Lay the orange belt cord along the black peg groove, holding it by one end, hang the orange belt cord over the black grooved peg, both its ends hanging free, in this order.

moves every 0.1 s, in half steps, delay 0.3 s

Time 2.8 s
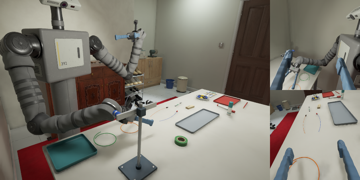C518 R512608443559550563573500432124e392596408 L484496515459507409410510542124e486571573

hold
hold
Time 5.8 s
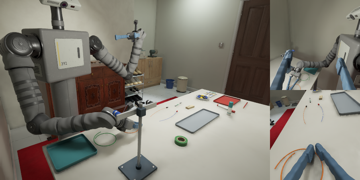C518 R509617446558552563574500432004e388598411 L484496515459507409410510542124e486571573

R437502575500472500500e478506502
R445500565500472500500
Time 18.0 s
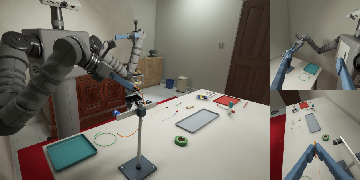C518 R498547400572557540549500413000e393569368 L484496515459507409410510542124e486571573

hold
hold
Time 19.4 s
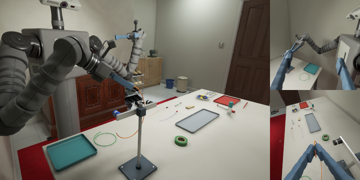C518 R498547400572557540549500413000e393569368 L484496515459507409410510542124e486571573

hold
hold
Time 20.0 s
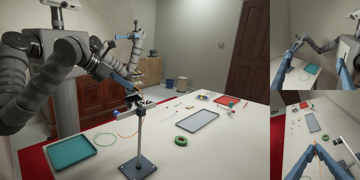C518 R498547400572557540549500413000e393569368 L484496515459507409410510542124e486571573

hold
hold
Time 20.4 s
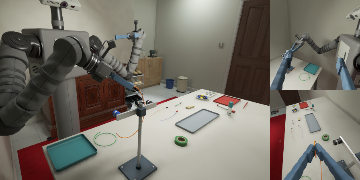C518 R498547400572557540549500413000e393569368 L484496515459507409410510542124e486571573

hold
hold
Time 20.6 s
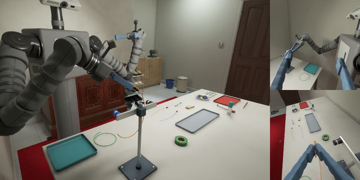C518 R498547400572557540549500413000e393569368 L484496515459507409410510542124e486571573

hold
hold
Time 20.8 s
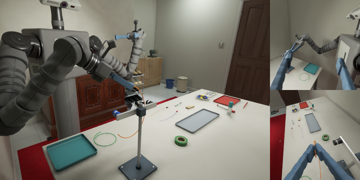C518 R498547400572557540549500413000e393569368 L484496515459507409410510542124e486571573

hold
hold
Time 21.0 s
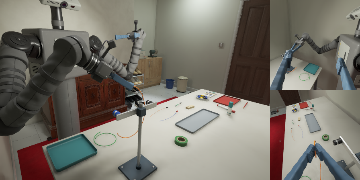C518 R498547400572557540549500413000e393569368 L484496515459507409410510542124e486571573

hold
hold
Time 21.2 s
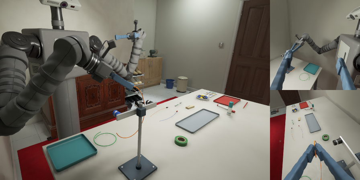C518 R498547400572557540549500413000e393569368 L484496515459507409410510542124e486571573

hold
hold
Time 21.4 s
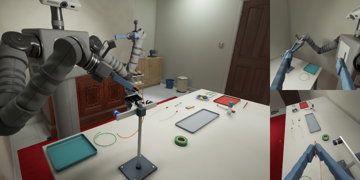C518 R498547400572557540549500413000e393569368 L484496515459507409410510542124e486571573

hold
hold
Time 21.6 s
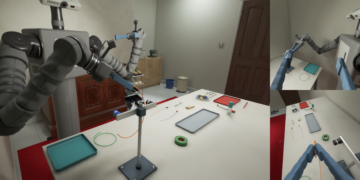C518 R498547400572557540549500413000e393569368 L484496515459507409410510542124e486571573

hold
hold
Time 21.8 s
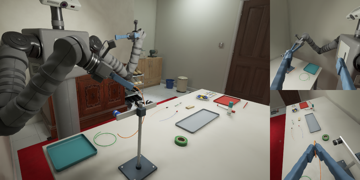C518 R498547400572557540549500413000e393569368 L484496515459507409410510542124e486571573

hold
R510502492502500494500
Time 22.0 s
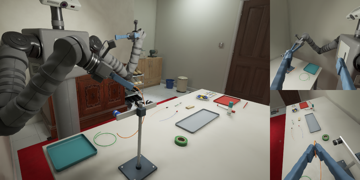C518 R498547400572557540549500413000e393569368 L484496515459507409410510542124e486571573

R520504482506500488500e500524522
R534506471512500482500e501538536
R539506465514500478500
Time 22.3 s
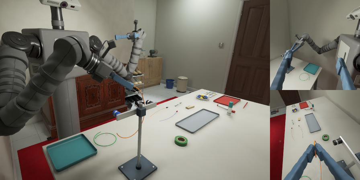C518 R498547400572557540549500413000e393570368 L484496515459507409410510542124e486571573

R538506467512500478500
R530506474510502482500
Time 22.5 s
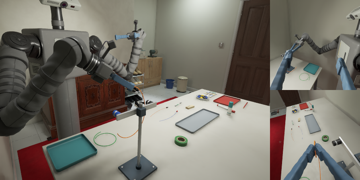C518 R499547399574554541549500413000e393572370 L484496515459507409410510542124e486571573

R518504484506502488500
hold
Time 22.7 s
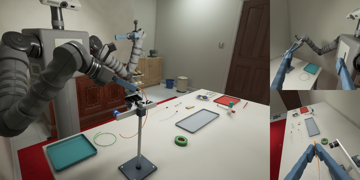C518 R503547396577547544549500413000e393575373 L484496515459507409410510541124e486571573

hold
hold
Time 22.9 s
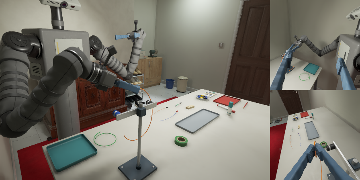C518 R505548394579543545549500413000e393577375 L484496515459507409410510541124e486571573

hold
hold
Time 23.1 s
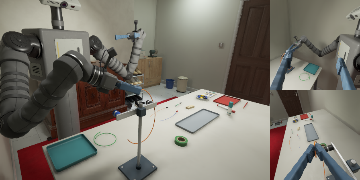C518 R506548393580541545549500413000e393577376 L484496515459507409410510541124e486571573

hold
hold
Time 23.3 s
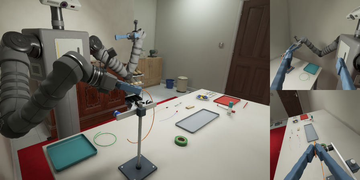C518 R506548393580541544549500413000e392578376 L484496515459507409410510542124e486571573

hold
hold
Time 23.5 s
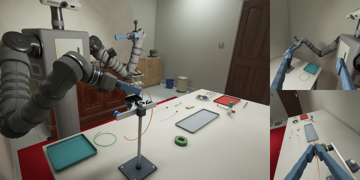C518 R506548393580541544549500413000e392578376 L484496515459507409410510542124e486571573

hold
hold
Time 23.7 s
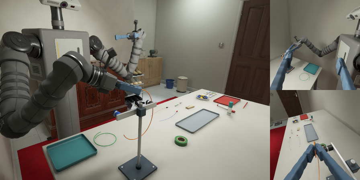C518 R506548393580541544549500413000e392578376 L484496515459507409410510542124e486571573

hold
hold
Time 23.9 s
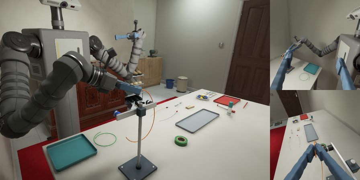C518 R506548393580541544549500413000e392578376 L484496515459507409410510542124e486571573

hold
hold
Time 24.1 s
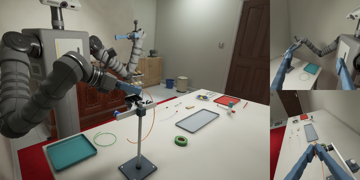C518 R506548393580541544549500413000e392578376 L484496515459507409410510542124e486571573

hold
hold
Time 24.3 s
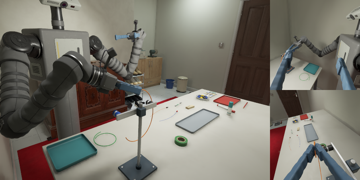C518 R506548393580541544549500413000e392578376 L484496515459507409410510542124e486571573

hold
hold
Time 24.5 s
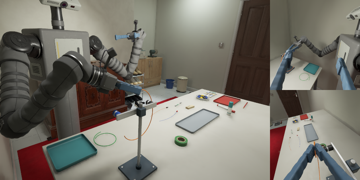C518 R506548393580541544549500413000e392578376 L484496515459507409410510542124e486571573

hold
hold
